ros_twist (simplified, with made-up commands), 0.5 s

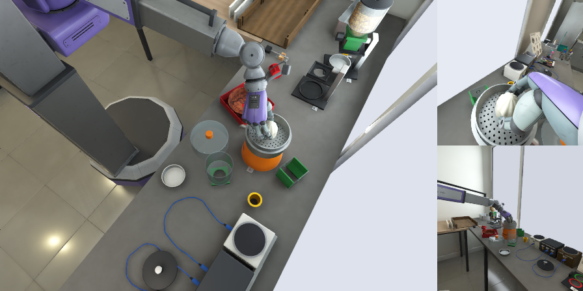R 102 -786 182, 12 -44 -89, -97 -26 0, 44, tips 14 15 122, 24 73 123, 6 75 123, -8 29 64, -17 31 56. Base. Camera -296 -878 849, 35 26 -90, 56 -83 -2

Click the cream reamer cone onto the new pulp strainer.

twist: {linear: {x: 0.000, y: 0.000, z: -0.024}, angular: {x: 0.00, y: 0.00, z: 0.00}}
gripper: {position: 0.028}
thumb: {thumb_x: 0.000, thumb_y: 0.000, thumb_z: 0.000}
index: {index_x: 0.000, index_y: 0.000, index_z: 0.000}
middle: {middle_x: 0.000, middle_y: 0.000, middle_z: 0.000}
ring: {ring_x: 0.000, ring_y: 0.000, ring_z: 0.000}
little: {little_x: 0.000, little_y: 0.000, little_z: 0.000}
cmd_vel: {linear: {x: 0.000, y: 0.000}, angular: {z: 0.000}}
